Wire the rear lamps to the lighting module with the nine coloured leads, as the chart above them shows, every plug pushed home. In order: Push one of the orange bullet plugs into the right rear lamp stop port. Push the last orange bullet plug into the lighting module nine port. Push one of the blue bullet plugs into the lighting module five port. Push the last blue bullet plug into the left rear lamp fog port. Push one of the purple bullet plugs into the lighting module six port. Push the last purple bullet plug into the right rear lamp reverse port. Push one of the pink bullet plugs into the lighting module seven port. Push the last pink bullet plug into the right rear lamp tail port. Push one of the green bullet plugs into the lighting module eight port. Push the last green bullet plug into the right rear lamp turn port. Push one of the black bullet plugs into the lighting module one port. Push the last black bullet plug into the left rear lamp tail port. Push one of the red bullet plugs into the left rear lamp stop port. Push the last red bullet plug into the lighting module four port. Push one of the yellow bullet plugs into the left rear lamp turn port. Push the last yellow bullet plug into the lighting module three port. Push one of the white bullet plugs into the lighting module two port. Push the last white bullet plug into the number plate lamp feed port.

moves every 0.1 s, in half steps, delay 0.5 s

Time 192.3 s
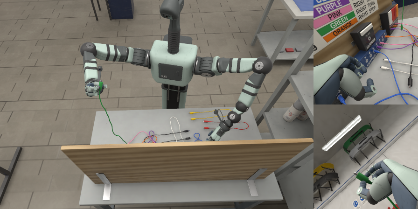C554 R440649381580456458440450438002t514529590i515550592m505538553r491536547e400681477 L567773386463591520547500588010t514477591i514444592m505464563r492466556e623675433

R460498538
R460498538
R462506536
R468536535
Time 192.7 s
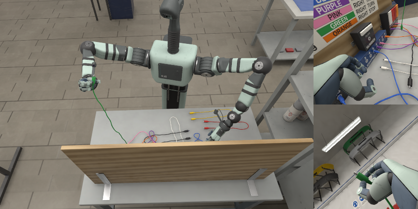C554 R431649389579456458440450438002t514529590i515550592m505538553r491536547e396686488 L567773386463591520547500588010t514477591i514444592m505464563r492466556e623675433

R475568534503498500500
R484594548510492498500
R497604566518484495500e506640579
R515602580530472494500t501510495i502490494e528648588
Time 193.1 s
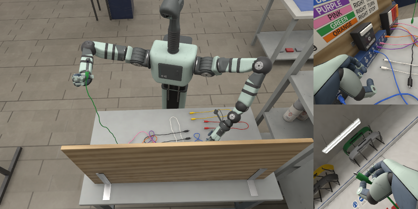C554 R423649397579456458440450438002t514529590i515550592m505538553r491536547e393693497 L567773386463591520547500588010t514477591i514444592m505464563r492466556e623675433

R527598581542462497500t502512494i503488492e541616591
R539594573552454500500t502514493i503486491
R541598559555452505500t502515492i503485491
R540606540555458513500t503517491i504484490
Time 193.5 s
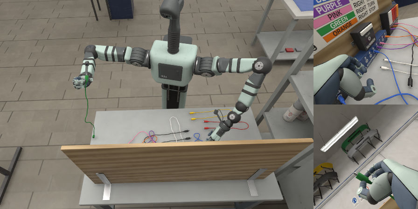C554 R420667406581457460442456431002t514529590i515550592m505538553r491536547e393714508 L567773386463591520547500588010t514477591i514444592m505464563r492466556e623675433

R537612521553468519500t504518489i504482488
R535614498546486524500
R537610476538498527500
R547602455531506527500t503518490
